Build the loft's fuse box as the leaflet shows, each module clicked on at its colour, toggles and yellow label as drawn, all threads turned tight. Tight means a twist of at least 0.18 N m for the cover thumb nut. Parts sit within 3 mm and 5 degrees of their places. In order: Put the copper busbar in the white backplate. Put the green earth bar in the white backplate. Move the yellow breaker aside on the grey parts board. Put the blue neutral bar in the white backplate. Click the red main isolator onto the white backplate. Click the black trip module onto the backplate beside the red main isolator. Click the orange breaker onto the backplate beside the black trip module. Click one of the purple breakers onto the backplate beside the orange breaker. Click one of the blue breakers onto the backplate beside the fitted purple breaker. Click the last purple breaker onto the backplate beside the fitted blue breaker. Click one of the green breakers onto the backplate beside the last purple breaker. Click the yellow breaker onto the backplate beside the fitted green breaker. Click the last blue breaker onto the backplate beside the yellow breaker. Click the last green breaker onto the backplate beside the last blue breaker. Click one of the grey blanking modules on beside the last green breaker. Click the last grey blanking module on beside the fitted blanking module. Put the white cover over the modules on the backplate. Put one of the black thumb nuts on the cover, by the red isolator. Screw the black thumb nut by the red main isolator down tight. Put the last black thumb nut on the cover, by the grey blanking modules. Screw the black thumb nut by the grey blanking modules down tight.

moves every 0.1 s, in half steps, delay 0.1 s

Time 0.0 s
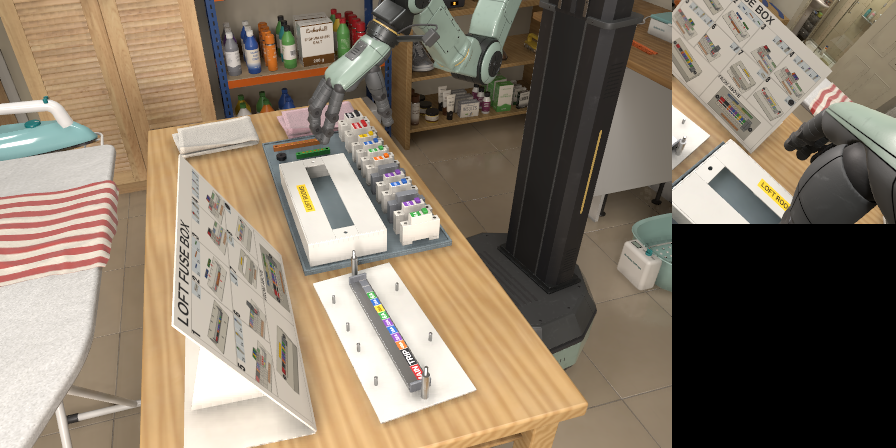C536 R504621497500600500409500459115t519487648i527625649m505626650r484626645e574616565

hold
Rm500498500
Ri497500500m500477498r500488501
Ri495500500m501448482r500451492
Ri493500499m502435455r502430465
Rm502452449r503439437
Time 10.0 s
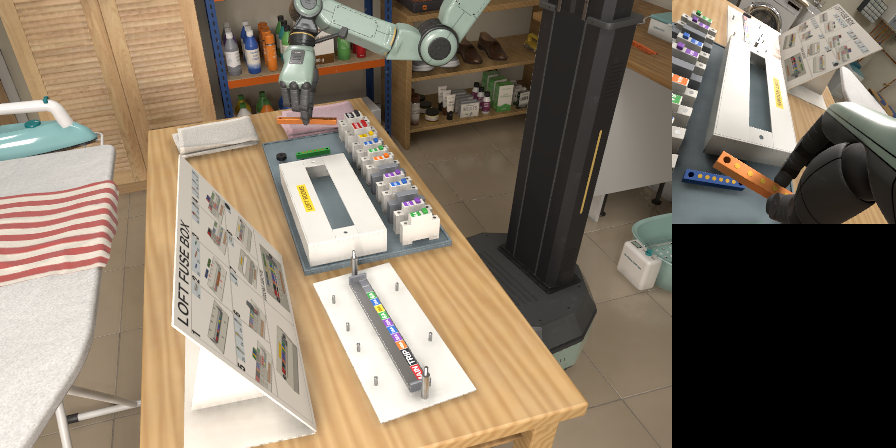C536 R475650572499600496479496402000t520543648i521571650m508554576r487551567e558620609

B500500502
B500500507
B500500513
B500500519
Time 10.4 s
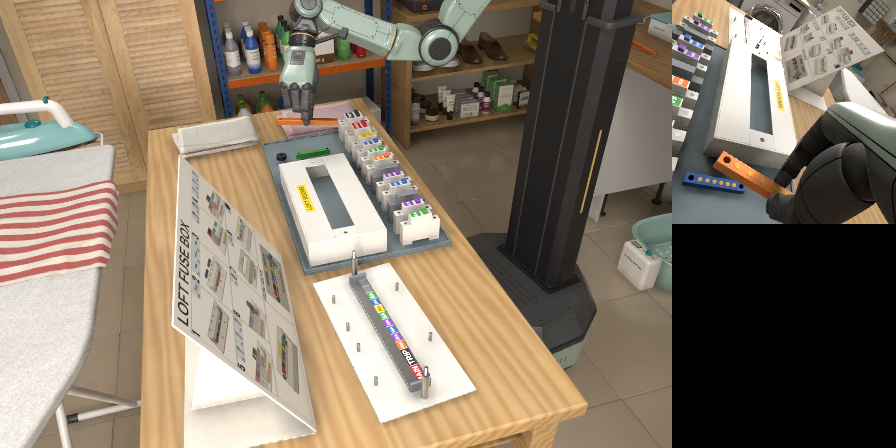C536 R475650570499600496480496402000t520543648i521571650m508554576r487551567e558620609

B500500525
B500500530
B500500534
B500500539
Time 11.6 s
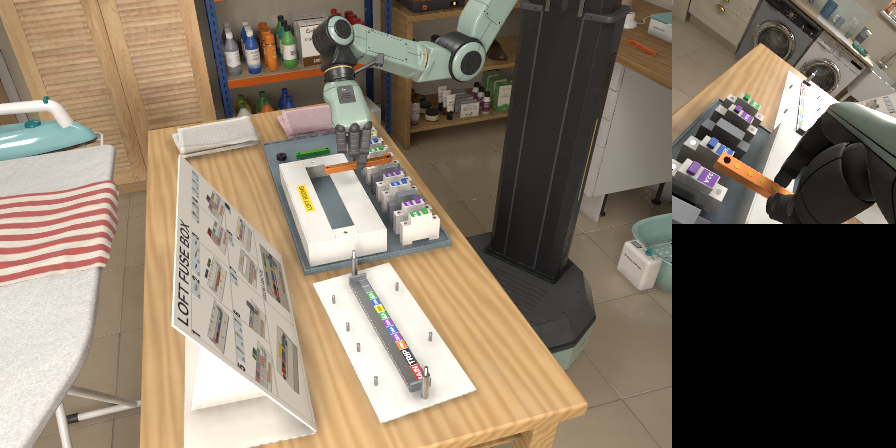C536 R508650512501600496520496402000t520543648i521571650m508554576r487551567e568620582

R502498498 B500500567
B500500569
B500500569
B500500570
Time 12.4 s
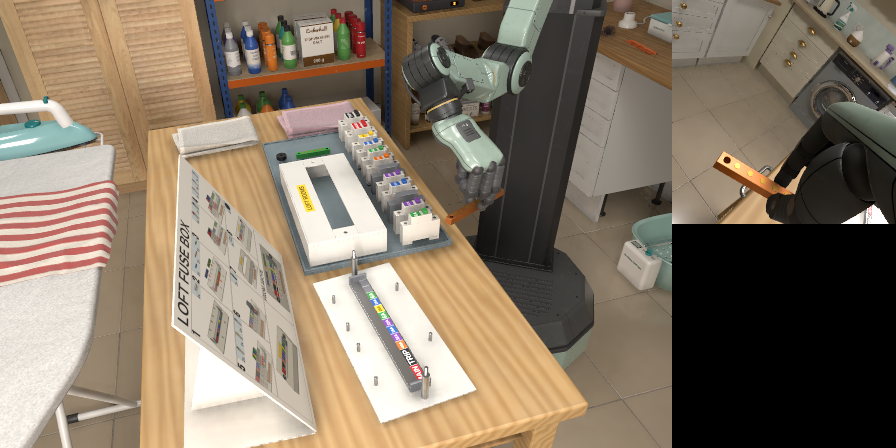C536 R563649470502600497559496419000t520543648i521571650m508554576r487551567e589620558

B500500565
B500500562
B500500559
R498500502 B500500555
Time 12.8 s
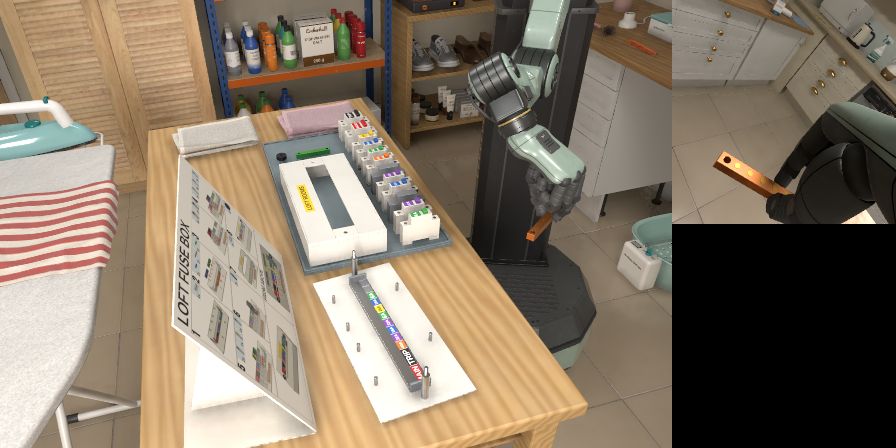C536 R594649460503600498573496432000t520543648i521571650m508554576r487551567e603620551

B500500552
B500500548
R500498500 B500500544
B500500539
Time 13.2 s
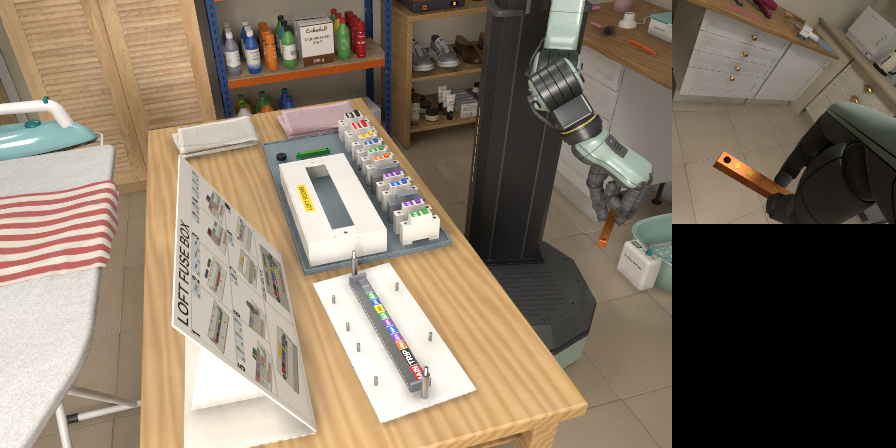C536 R619650456503600498583496444000t520543648i521571650m508554576r487551567e614620547

B500500534
R498498500 B500500529
B500500524
B500500519
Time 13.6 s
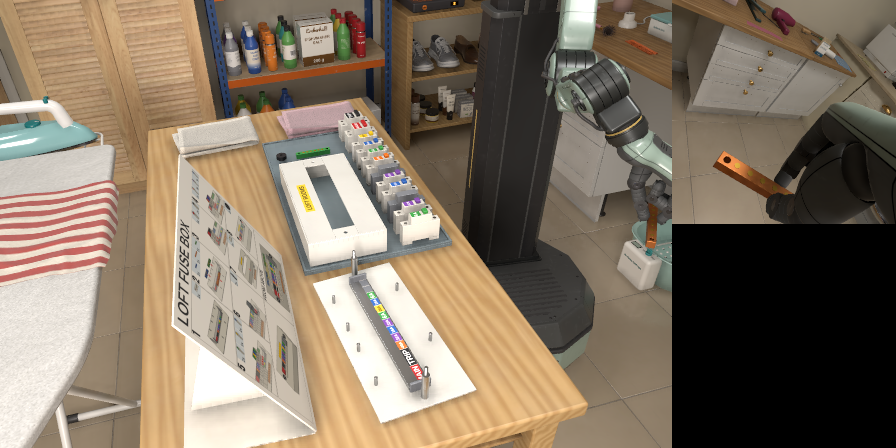C536 R636650455503600498588496453000t520543648i521571650m508554576r487551567e622620545

B500500514
R498498500 B500500508
B501500503
B507500500
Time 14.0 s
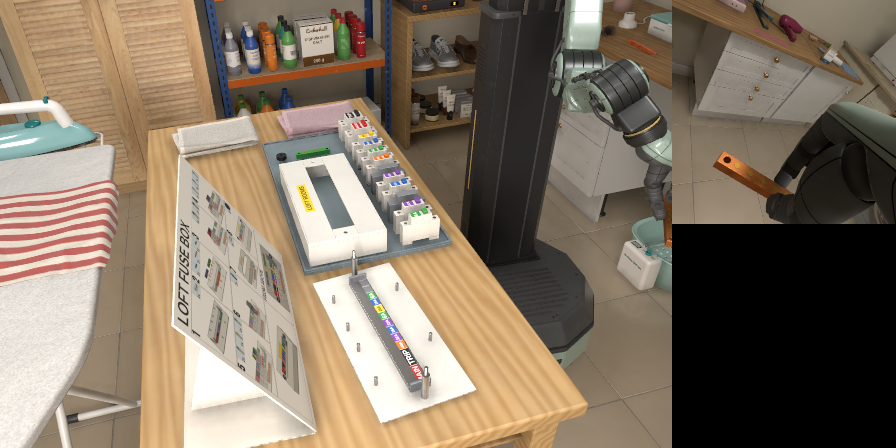C536 R641649455503600498590496456000t520543648i521571650m508554576r487551567e625620545

B517500499
B528500499
B537500500
B545500500
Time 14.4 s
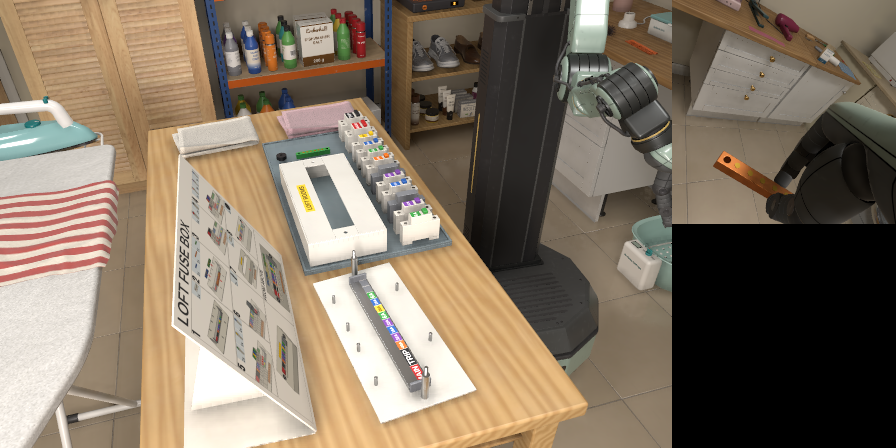C536 R643649447504600498590496456000t520543648i521571650m508554576r487551567e627620538

B551500500
B555500500
R500500500 B557500500
B558500500
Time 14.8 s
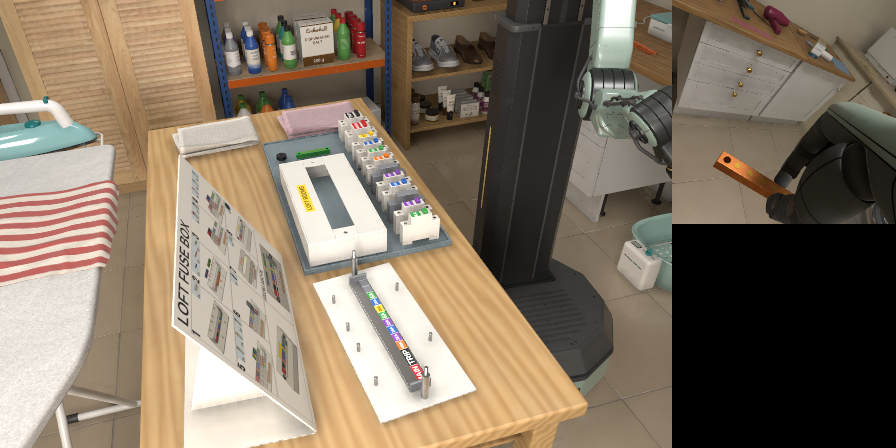C536 R647649424504600498590496456000t520543648i521571650m508554576r487551567e630620517

B557500501
B552500501
B546500500
B538500500
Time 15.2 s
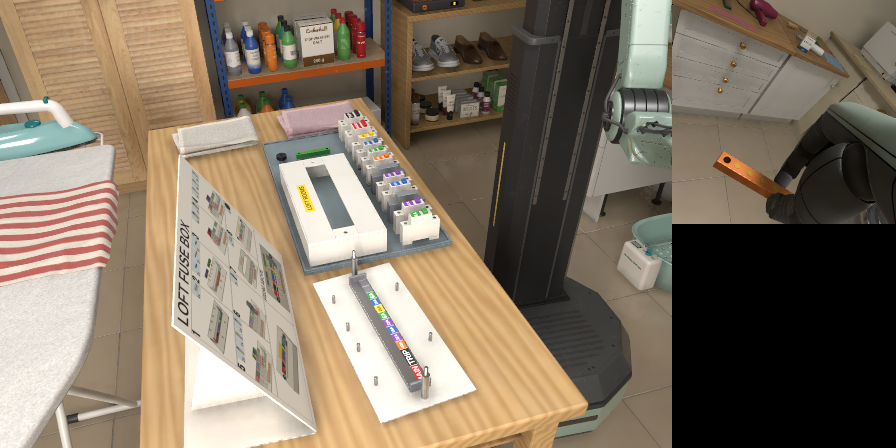C536 R651650400504600499590496456000t520543648i521571650m508554576r487551567e635620493

B530500500
B520500500
B509500500
B501500498
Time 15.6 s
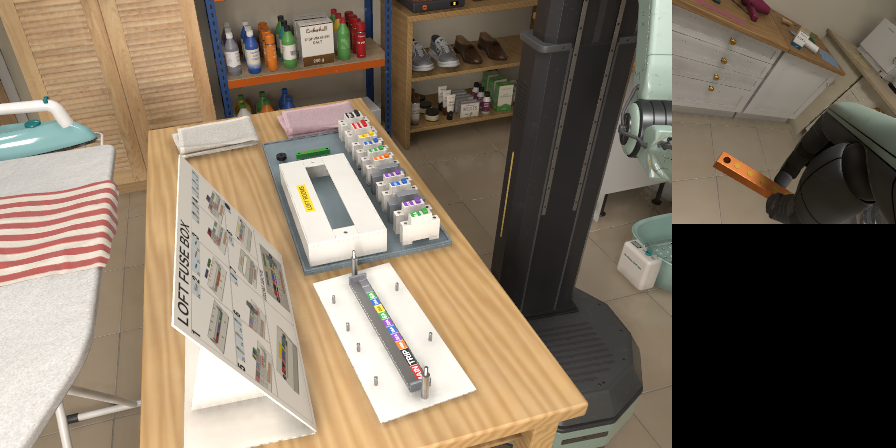C536 R653650388504600499590496456000t520543648i521571650m508554576r487551567e637620479

B499500492
B500500485
B500500479
R498502496 B500500473
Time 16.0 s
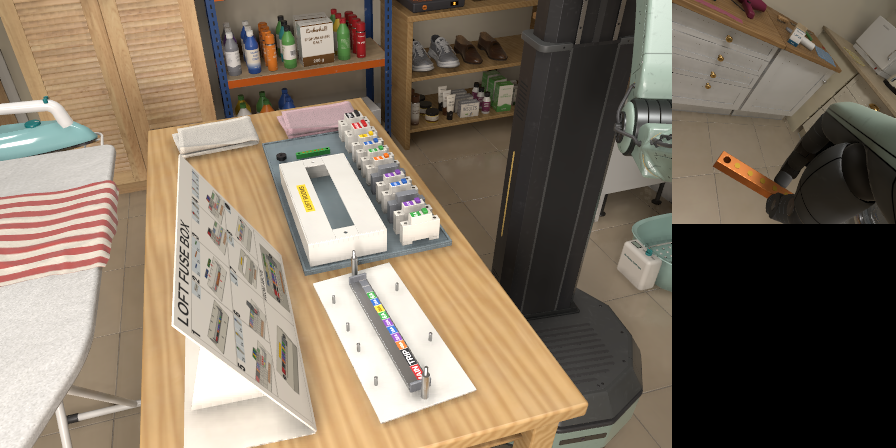C536 R648649389503600498588496453000t520543648i521571650m508554576r487551567e636620479

B500500467
B500500461
Rt503513496 B500500456
R498498500 B500500451
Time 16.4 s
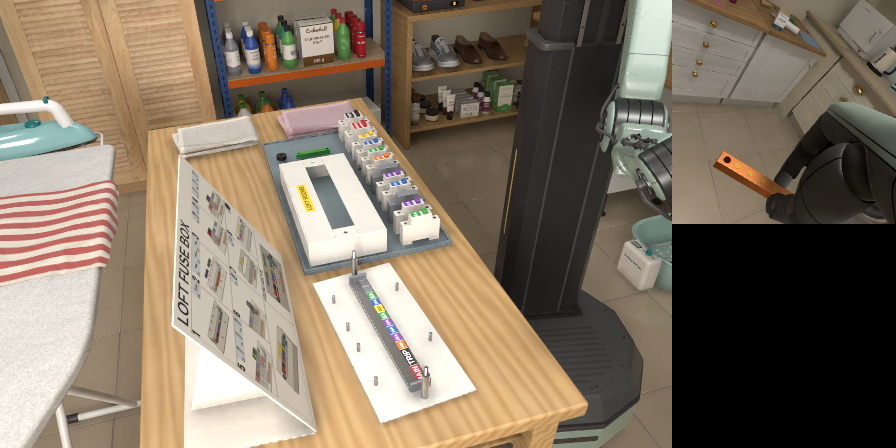C536 R630650390503600498583496444000t520543648i521571650m508554576r487551567e628620480

B500500447
B500500443
B500500439
B500500437
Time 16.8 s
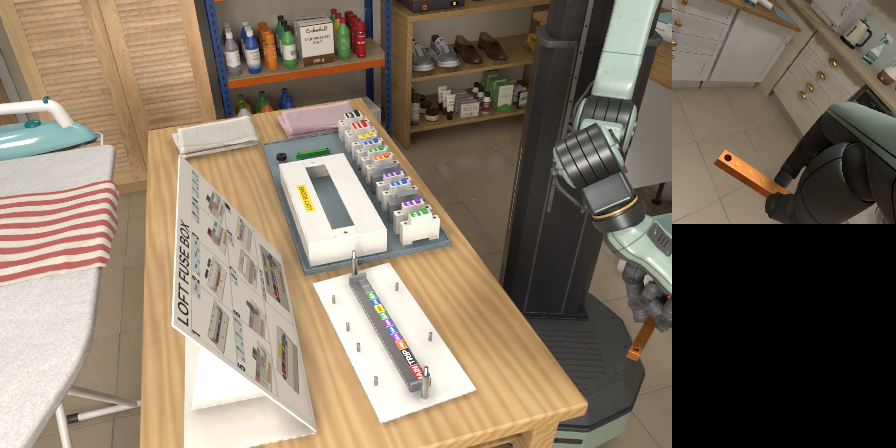C536 R603650394503600497572496431000t520543648i521571650m508554576r487551567e616620484

B500500435
B500500433
B500500432
B500500432
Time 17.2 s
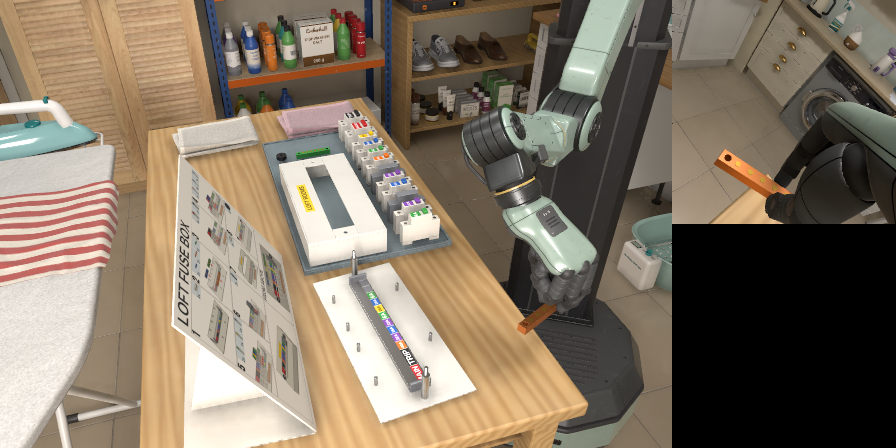C536 R571650406502600497557496418000t520543648i521571650m508554576r487551567e603620491

R500498502 B500500432
B500500432
B500500434
B500500436
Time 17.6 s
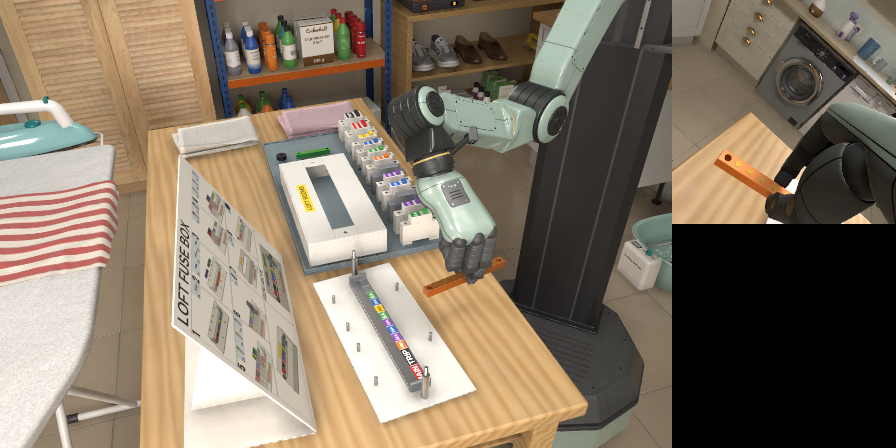C536 R542649425502600496539496408000t520543648i521571650m508554576r487551567e591620501

B500500439
B500500442
B500500446
B500500451
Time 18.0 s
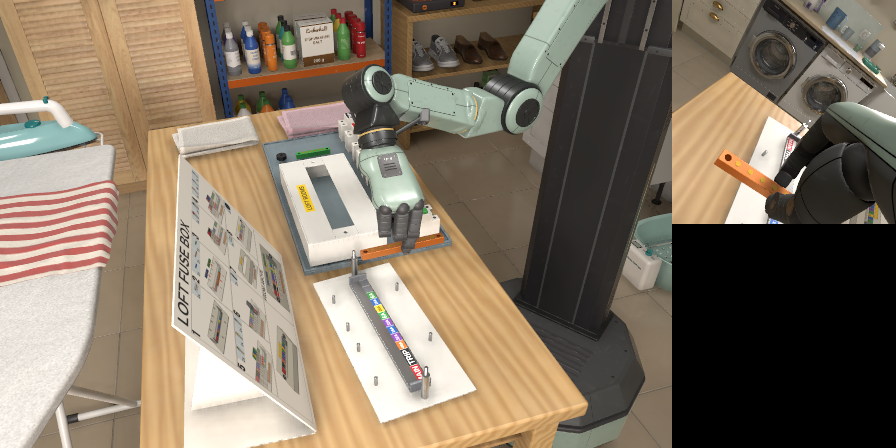C536 R520649446501600496521496402000t521543648i521571650m508554576r487551567e581620512

B500500456
B500500461
R502500498 B500500466
B500500472
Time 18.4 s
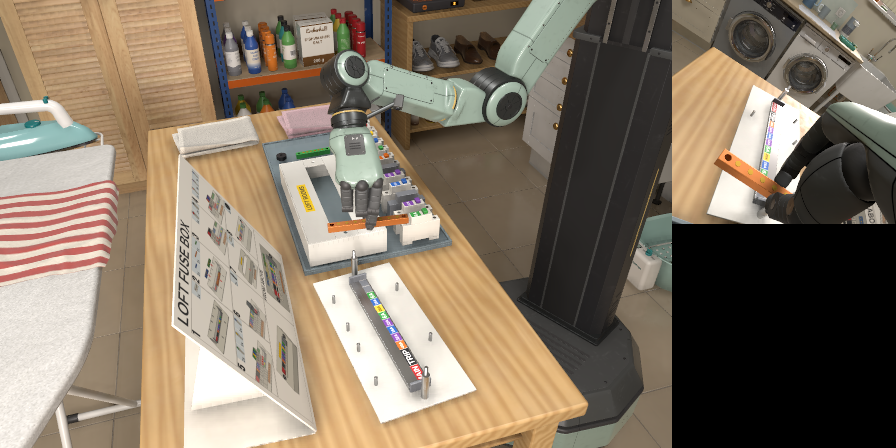C536 R507650463501600496508496400000t521543648i521571650m508554576r487551567e576620521

B500500478
Rt501514496 B500500484
R502498498 B500500491
hold
